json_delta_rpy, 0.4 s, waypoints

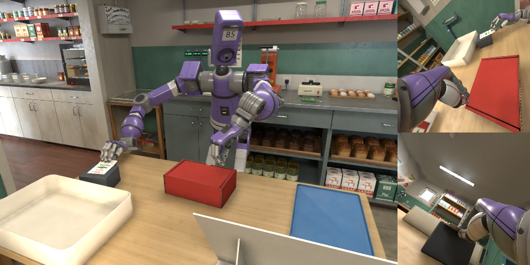R 675 -365 83, 89 13 -43, 43 6 90, 0, tips 15 39 124, 20 50 125, 5 51 125, -13 50 122. L 706 153 171, 0 0 -100, -61 79 0, 0, tips 15 -41 124, 21 -51 126, 4 -49 125, -13 -51 122. Base. Camera 1509 365 580, -88 -32 -34, -33 94 -3

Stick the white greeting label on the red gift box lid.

{"right": {"position": {"x": -19.8, "y": -3.9, "z": 26.9}, "rotation": {"roll": 0.0, "pitch": 0.4, "yaw": 0.0}, "thumb": {"thumb_x": 2.4, "thumb_y": 16.0, "thumb_z": -6.2}, "index": {"index_x": -0.1, "index_y": -7.5, "index_z": -3.5}, "middle": {"middle_x": 0.1, "middle_y": -2.6, "middle_z": -1.3}, "ring": {"ring_x": 0.9, "ring_y": -3.6, "ring_z": -1.6}}, "left": {"position": {"x": -0.8, "y": -0.1, "z": 0.8}, "rotation": {"roll": 0.0, "pitch": -0.1, "yaw": 0.0}, "thumb": {"thumb_x": 0.2, "thumb_y": -2.8, "thumb_z": -0.6}, "index": {"index_x": -1.0, "index_y": 2.4, "index_z": -0.8}, "middle": {"middle_x": 0.1, "middle_y": -0.2, "middle_z": -0.4}, "ring": {"ring_x": 0.0, "ring_y": 0.1, "ring_z": 0.0}}, "base": {"forward": -0.2, "left": 0.0, "turn_left": 0.0}}
